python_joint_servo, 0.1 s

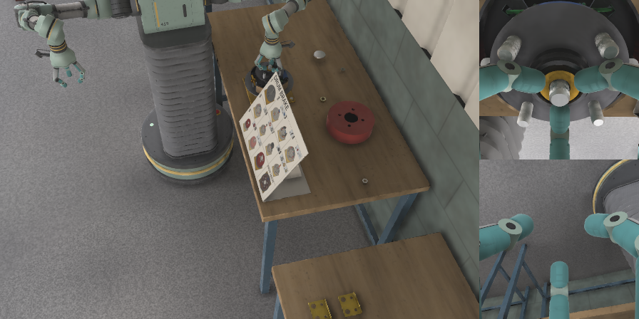R joints 131 75 -108 106 -127 139 29, 380 -450 272, 0 0 -100, -64 77 0, 50, tips 0 -33 147, 29 16 147, -29 17 147. L joints 103 74 -99 125 -121 110 43, 369 363 134, 0 0 -100, 88 47 0, 27, tips 0 22 132, 18 -10 132, -18 -10 132. Torso joints 336. Base. Camera 1843 -153 1518, -59 15 -80, 25 97 0
right.servo_j([2.291, 1.308, -1.883, 1.845, -2.215, 2.419, 0.501])
right.gripper.move(0.050)
right.move_thumb(0.000, -0.033, 0.147)
right.move_index(0.029, 0.016, 0.147)
right.move_middle(-0.029, 0.017, 0.147)
left.servo_j([1.799, 1.291, -1.731, 2.180, -2.107, 1.928, 0.749])
left.gripper.move(0.027)
left.move_thumb(0.000, 0.022, 0.132)
left.move_index(0.018, -0.010, 0.132)
left.move_middle(-0.018, -0.010, 0.132)
torso.move(0.336)
base.move(0.000, 0.000, 0.000)

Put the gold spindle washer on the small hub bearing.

right.move_index(0.028, 0.017, 0.147)
right.move_middle(-0.028, 0.017, 0.147)
left.servo_j([1.804, 1.293, -1.729, 2.179, -2.106, 1.934, 0.744])
left.gripper.move(0.024)
left.move_thumb(0.000, 0.021, 0.132)
left.move_index(0.017, -0.009, 0.132)
left.move_middle(-0.017, -0.010, 0.132)
